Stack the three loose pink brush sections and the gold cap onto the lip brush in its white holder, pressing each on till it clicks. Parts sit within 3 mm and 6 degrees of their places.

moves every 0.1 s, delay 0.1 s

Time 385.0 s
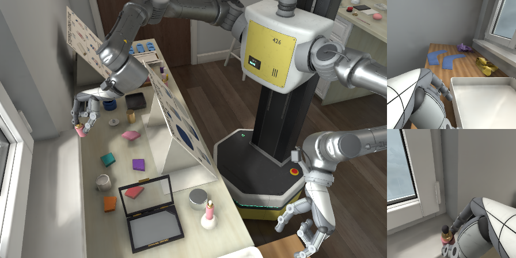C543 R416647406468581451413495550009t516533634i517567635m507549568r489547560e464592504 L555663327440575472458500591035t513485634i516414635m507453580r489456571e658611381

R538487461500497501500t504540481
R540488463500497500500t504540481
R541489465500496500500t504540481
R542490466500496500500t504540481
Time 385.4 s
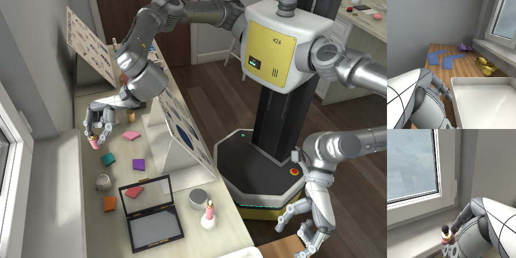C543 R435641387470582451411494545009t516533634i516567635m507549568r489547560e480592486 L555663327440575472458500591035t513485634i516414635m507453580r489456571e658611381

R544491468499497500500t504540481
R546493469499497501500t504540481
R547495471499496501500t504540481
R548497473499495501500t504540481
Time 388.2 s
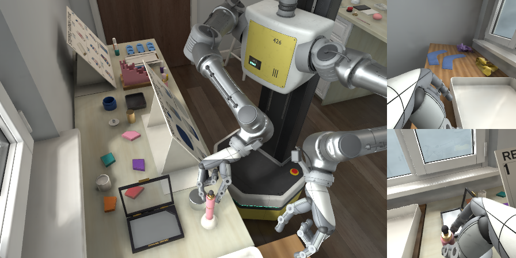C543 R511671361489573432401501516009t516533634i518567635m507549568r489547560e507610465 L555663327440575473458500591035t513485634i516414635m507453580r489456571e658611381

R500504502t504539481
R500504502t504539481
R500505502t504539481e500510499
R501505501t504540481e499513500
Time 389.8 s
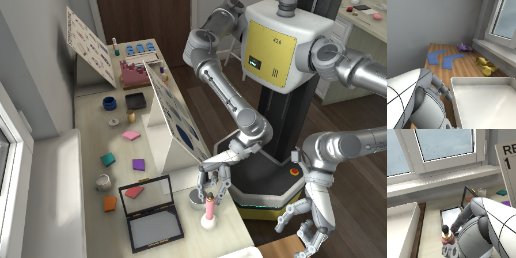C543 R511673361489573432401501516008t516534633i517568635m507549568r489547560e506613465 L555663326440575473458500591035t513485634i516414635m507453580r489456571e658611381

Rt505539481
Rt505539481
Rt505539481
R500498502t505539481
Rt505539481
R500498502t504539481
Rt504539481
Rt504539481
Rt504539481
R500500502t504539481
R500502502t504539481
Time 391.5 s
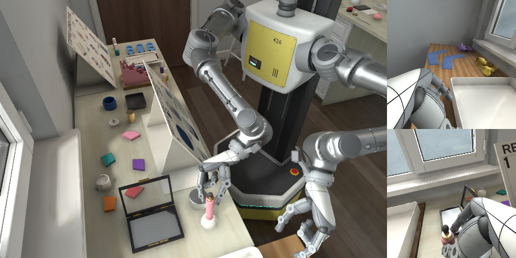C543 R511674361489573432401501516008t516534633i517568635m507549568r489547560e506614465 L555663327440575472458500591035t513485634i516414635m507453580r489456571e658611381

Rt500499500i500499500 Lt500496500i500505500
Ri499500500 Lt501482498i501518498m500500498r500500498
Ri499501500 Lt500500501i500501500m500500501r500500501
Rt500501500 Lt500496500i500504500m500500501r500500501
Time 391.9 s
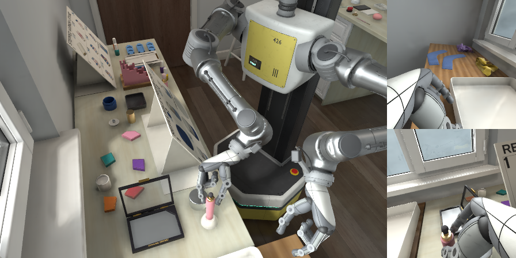C543 R511674361489573432401501516012t515531634i517569636m507549568r489547560e506614465 L555663327440575472458500591019t515474633i517425635m507453579r489456570e658611381

Rt500500499i500501499 Lt499507501i499492501
Rt500496499i500504499m500500501
Rt498491500i499509499m500499506r500498505
Rt498489501i499511500m500498508
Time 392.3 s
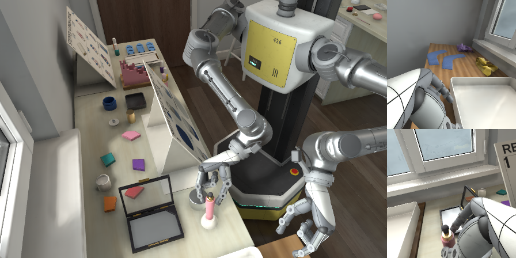C543 R511674361489573432401501516016t515529633i517573635m507549568r489547560e506614465 L555663327440575473458500591028t514480634i516418636m507453580r489456571e658611381

Rt498490501i499511500m500498508r500499506
Rt499492500i500508500m500500506r500499506
Rm500500504r500499505
Rr500499504
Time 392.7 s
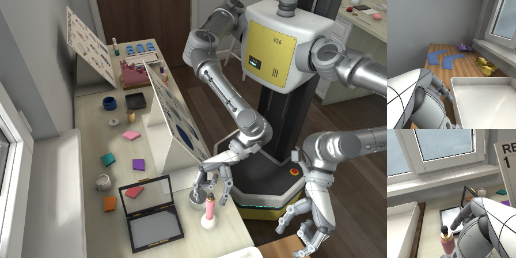C543 R511674361489573432401501516033t513517634i516586635m507547578r489544568e506614465 L555663327440575472458500591029t513480634i516418636m507453580r489456571e658611381

Rr500499502
hold
Rm500500501
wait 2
R501495504
R501487507
R501476511500500501500
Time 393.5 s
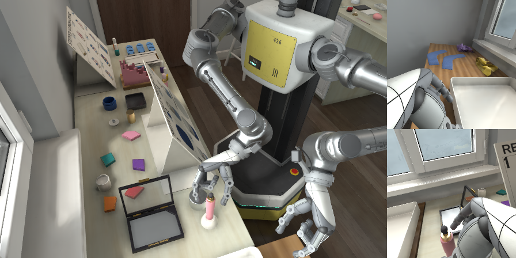C543 R511673362489573432401501516035t513515634i516587635m507547580r489543571e505612466 L555663326440575473458500591029t513480634i516418636m507453580r489456571e658611381

R501466515
R501458517500501502500
R499452516501502503500
R496448514501503504500
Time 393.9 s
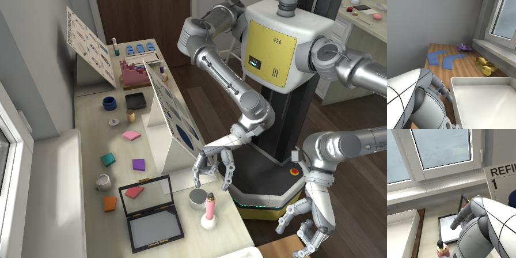C543 R511660367488572432401499517035t513515634i516587635m507547580r489543571e502603469 L555663327440575473458500591029t513480634i516418636m507453580r489456571e658611381

R492447513501503505500
R488448513501503506500
R483450513501503506500
R478453516501503506500
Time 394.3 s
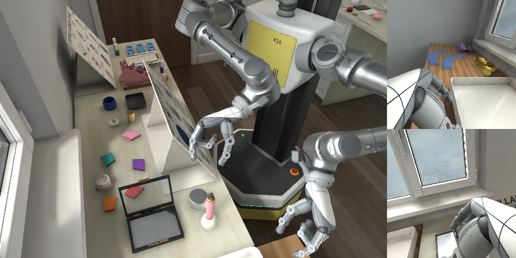C543 R508639372480572434403492521035t513515634i516587635m507547580r489543571e501589473 L555663327440575473458500591029t513480634i516418636m507453580r489456571e658611381

R474458521501503505500e487480517
R471463525500503503500
R467468528500503502500
R465472530
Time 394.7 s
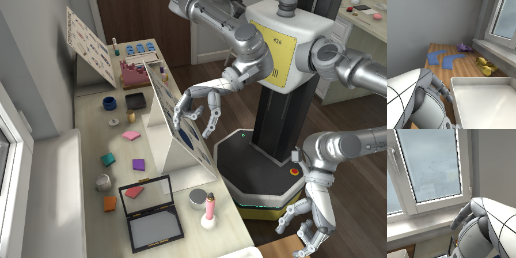C543 R497621380472571435404485525035t513515634i516587635m507547580r489543571e495579482 L555663327440575473458500591029t513480634i516418636m507453580r489456571e658611381

R463476532500501499500
R460481533500501498500
R458486533500501496500
R456491531499500494500
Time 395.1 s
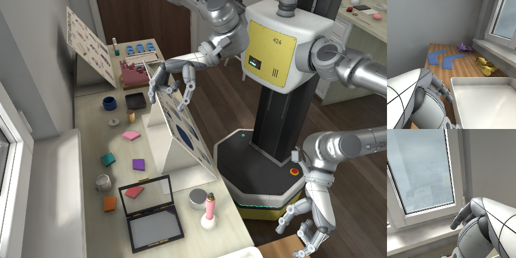C543 R478610395472571436405486526035t513515634i516587635m507547580r489543571e479572500 L555663327440575473458500591029t513480634i516418636m507453580r489456571e658611381

R454495530499499493500
R455498528499499493500
R458500525499499493500
R465500520499499494500
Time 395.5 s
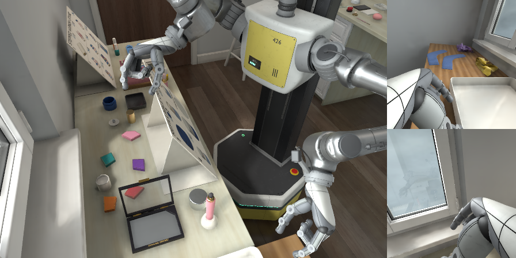C543 R459608407480572434403496525035t513515634i516587635m507547580r489543571e466575516 L555663327440575473458500591029t513480634i516418636m507453580r489456571e658611381

R474499514
R485499509 L498499505
R494499505500500500500 L494500512500502499500
L486497521501506499500
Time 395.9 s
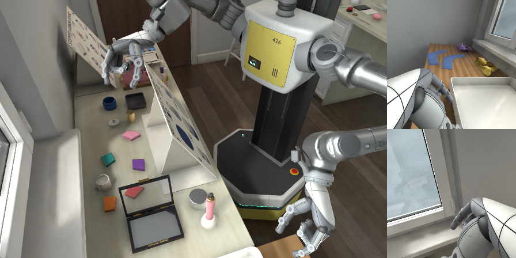C543 R450609411483573434403500525035t513515634i516587635m507547580r489543571e462577522 L554663327440575473458500591029t513480634i516418636m507453580r489456571e658611381

L477491528503511498500
L472487533504514497500
L469484538505516496500
L470484543504516496500
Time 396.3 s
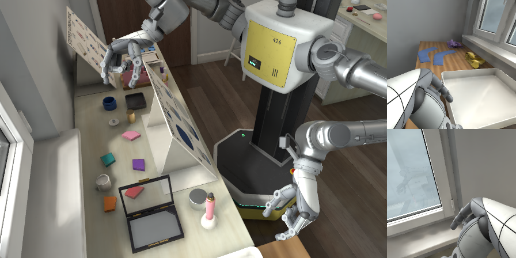C543 R450609412483573434403500525035t513515634i516587635m507547580r489543571e462577522 L546660338439578483471498596029t513481634i516418636m507453580r489456571e655612380

L471486546503515497500
L474488547503513498500e479499493
L476490549503512498500e477499493
L477491551502511498500e474503492
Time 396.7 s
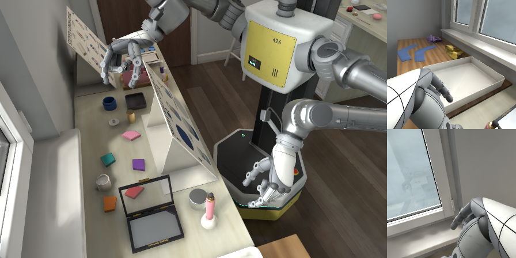C543 R450609412483573434403500525035t513515634i516587635m507547580r489543571e462577522 L534655357442581500491494599029t513481634i516418636m507453580r489456571e647612377

L479493551501510498500
L480495551501510498500
L480496552501509499500
L481496553501509499500
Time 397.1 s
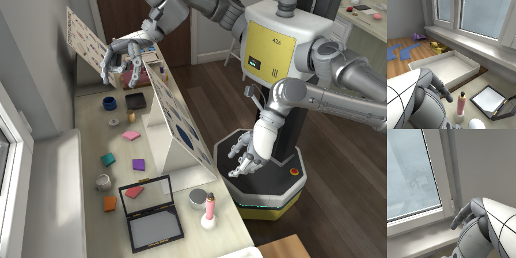C543 R450609412483573434403500525035t513515634i516587635m507547580r489543571e462577522 L524652379445583510506492599029t513481634i516418636m507453580r489456571e636613373

L481496553501509499500
L481497553500509499500
L482498553500508499500
L483499554500508499500
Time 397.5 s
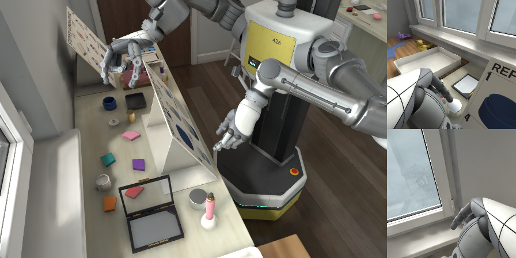C543 R450609412483573434403500525035t513515634i516587635m507547580r489543571e462577522 L515651404448584518520491598029t513481634i516418636m507453580r489456571e614615371

L483500554500508499500
L482500553500509499500
L482500553500509499500
L483500553500508499500
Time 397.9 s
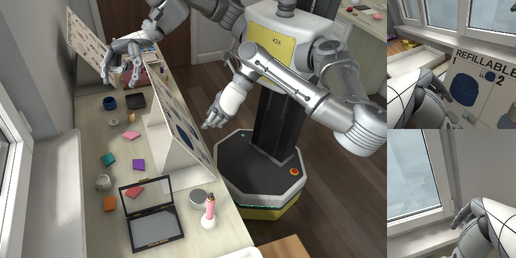C543 R450609412483573434403500525035t513515634i516587635m507547580r489543571e462577522 L509651424451584523530491595029t513481634i516418636m507453580r489456571e597615373

L483501554500508500500
L483501554500509500500
L484502553500509500500
L483503552500509500500
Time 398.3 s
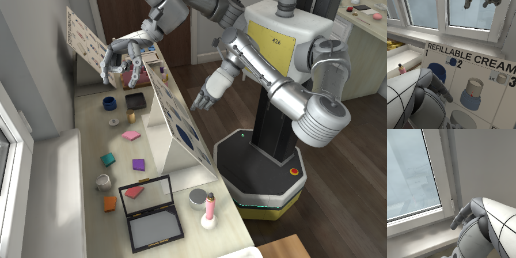C543 R449609412483573434403500525035t513515634i516587635m507547580r489543571e462577522 L501652447455585529541491591029t513481634i516418636m507453580r489456571e573615381

L483504552500509501500
L483504552500510501500
L483505552500510501500
L487504540500508501500
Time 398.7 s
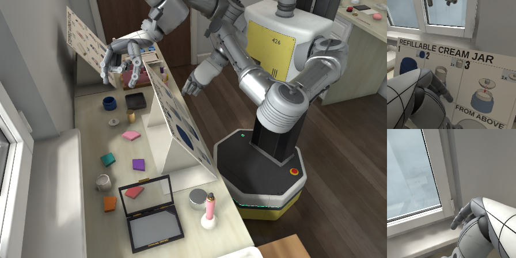C543 R449609412483573434403500525035t513515634i516587635m507547580r489543571e462577522 L494654469459585534553492584029t513481634i516418636m507453580r489456571e554615393

L494502520
hold
L502499499
hold
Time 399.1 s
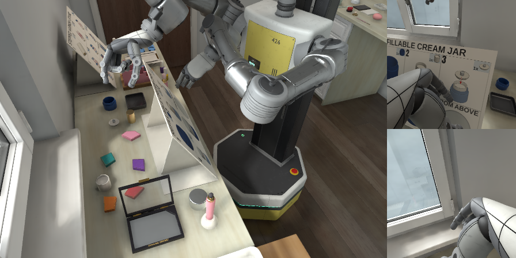C543 R449609412483573434403500525035t513515634i516587635m507547580r489543571e462577522 L490656480461585536559492580029t513481634i516418636m507453580r489456571e547615401

hold
hold
R502499500
hold
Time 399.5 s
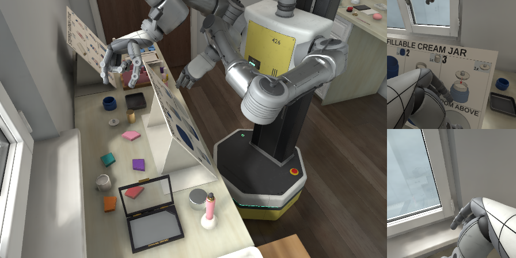C543 R449609412483573434403500525035t513515634i516587635m507547580r489543571e462577522 L490656480461585537559492580029t513481634i516418636m507453580r489456571e547615400

hold
hold
L493503521500506501500
L484507542499511501500
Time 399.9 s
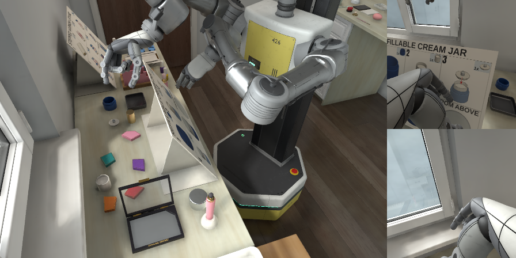C543 R450609412483573434403500525035t513515634i516587635m507547580r489543571e462577522 L490656480461584537560492580029t513481634i516418636m507453580r489456571e547615400

L480511551499513501500
L479513550499514502500
L479517548500515503500e481518526
L479520545501517504500
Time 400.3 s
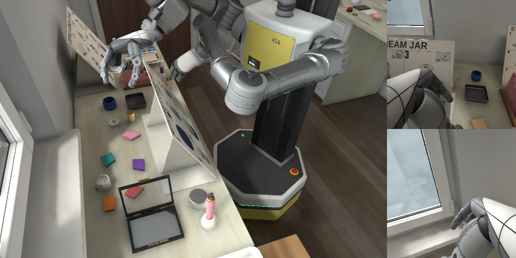C543 R449609412483573434403501525035t513515634i516587635m507547580r489543571e462577522 L480662504469585544576495564029t513481634i516418636m507453580r489456571e534620415

L479525542501518504500
L479529539501518504500
L482532533501516504500
L486533526501513503500
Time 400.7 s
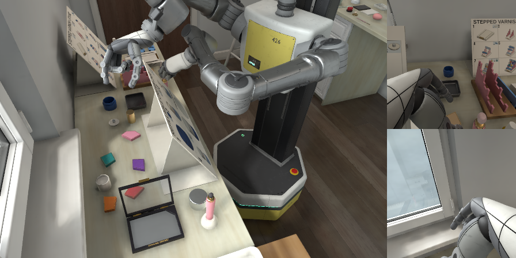C543 R449609412483573434403501525035t513515634i516587635m507547580r489543571e462576522 L471674521477583551590498543029t513481634i516418636m507453580r489456571e530629424

L492528519501509502500
L496521512501505502500
L499511506
hold
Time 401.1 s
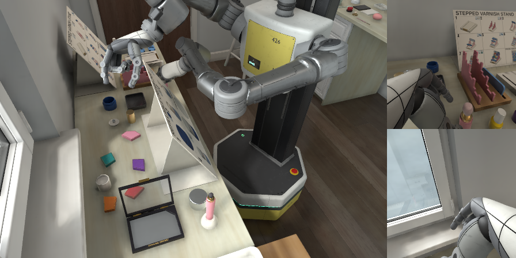C543 R449609412483573434403500525035t513515634i516587635m507547580r489543571e462576522 L468684527481583553594500535029t513481634i516418636m507453580r489456571e529634427

hold
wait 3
R502499499 L502499499
hold
hold
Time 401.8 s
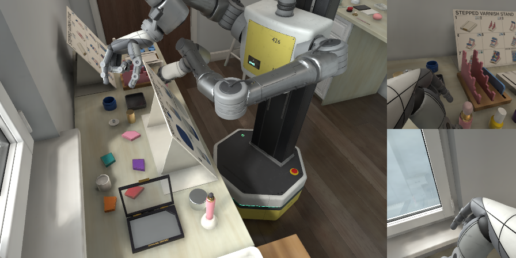C543 R449609412483573434403501525035t513515634i516587635m507547580r489543571e462576522 L468684527480582553594500535029t513481634i516418636m507453580r489456571e529635427

hold
L499506505
L498513509
L497518512
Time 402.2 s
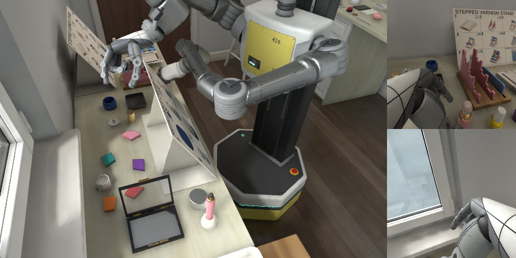C543 R450609412483573434403500525035t513515634i516587635m507547580r489543571e462576522 L468686528480582553594500535029t513481634i516418636m507453580r489456571e529636427

L497518512
L497516511
L498512508e499513509
L500508506
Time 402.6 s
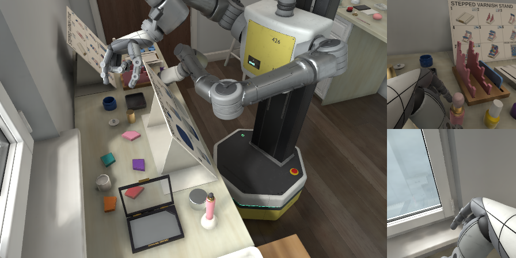C543 R450609412483573434403501525035t513515634i516587635m507547580r489543571e462576522 L466693533480582553594500535029t513481634i516418636m507453580r489456571e527641433

L500503503
L501501501
hold
hold
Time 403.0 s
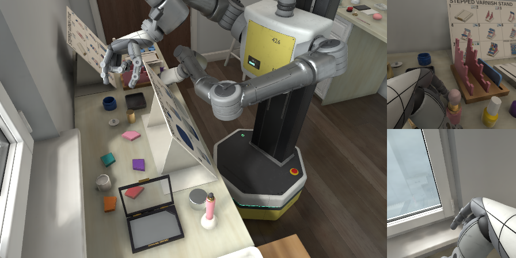C543 R450609412483573434403500525035t513515634i516587635m507547580r489543571e463577522 L465695534480582553594500535029t513481634i516418636m507453580r489456571e527643435

hold
Lt501495500i500504500
Lt501494500i500506500
Lt501494500
Lt501495500i500506500
Lt501496500i500506500
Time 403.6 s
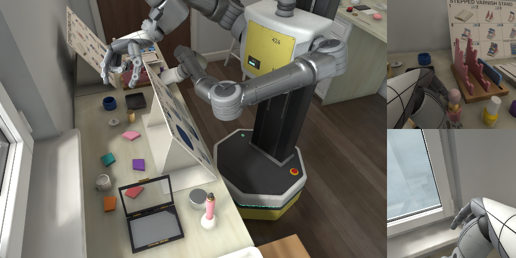C543 R450609412483573434403500525035t513515634i516587635m507547580r489543571e462577522 L465695534480582553594500535021t514475634i516423636m507453580r489456571e527643435

Lt501496500i500506500
Lt501496500i500506500
Lt500500499i500502500
Lt501485496i502516495m500500498r500500498
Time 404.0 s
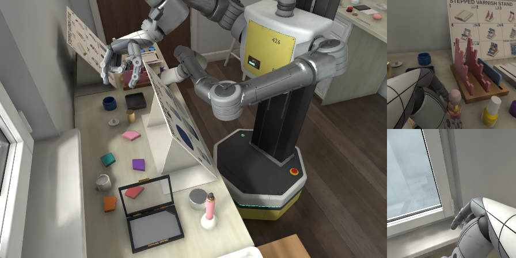C543 R450609412483573434403500525035t513515634i516587635m507547580r489543571e462577522 L465695534480582553594500535014t515471634i516428636m507453580r489456571e527643435

L501499500t503469489i505531487m500500496r500500497
Lt505458481i508540479r500500497
Lt505459482m500500497r500500497
L502496499t505463484i498535482m500500497r500500497
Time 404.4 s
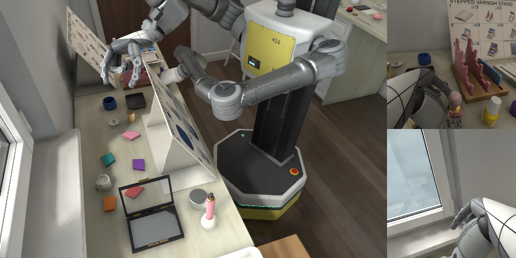C543 R450609412483573434403501525035t513515634i516587635m507547580r489543571e462577522 L465695534480582553594500535010t515469634i525432635m507453577r489456569e527643435

L504491496t504470489i503529488m500500497r500500497
L506485492500498500500t503478493i503520493m500500497r500500497
L509481487500497500500t503481494i503517495m500500497r500499497
L511479484500496499500t503478493i503519493m500500497r500499497
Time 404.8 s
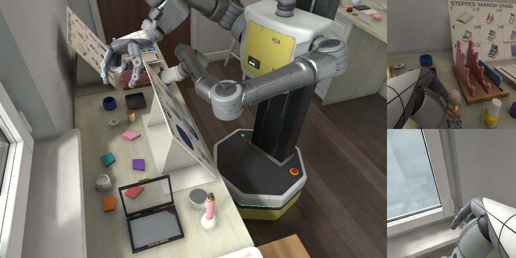C543 R450609412483573434403501525035t513515634i516587635m507547580r489543571e462577522 L466692532480582553593500536012t515470634i516431635m507453573r489456565e527641433

L512479483499496499500t503475491i504524491m500500497r500499497
L512482485499496499500t504471489i505528488m500500497r500499498
L509485487500497499500t504467487i506532486m500499498
L506491492500498499500t505464484i506535483m500499498r500498499
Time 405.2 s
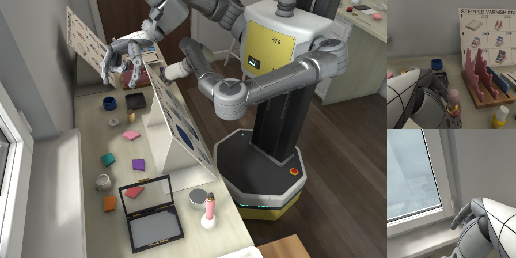C543 R450609412483573434403500525035t513515634i516587635m507547580r489543571e462577522 L471684525477583551591499542011t515469634i517430635m507453569r489455561e529636427

L503496496t505461483i507537482m500499499
Lt505461482i507538481
Lt505460482
Lt505460481
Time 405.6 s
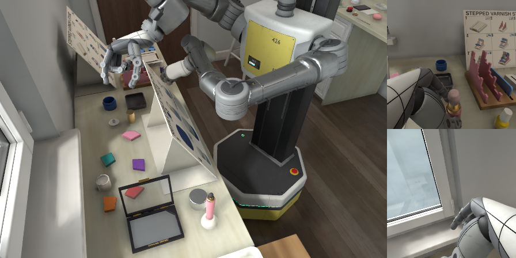C543 R450609412483573434403501525035t513515634i516587635m507547580r489543571e462577522 L472682523477583551590498543011t515469634i517431635m507452568r489453560e530634425

L504495497t505461481i507539480
L508489492500499500500t505461481
L511481484500495500500t505461482
L514474475500491499500t505461482
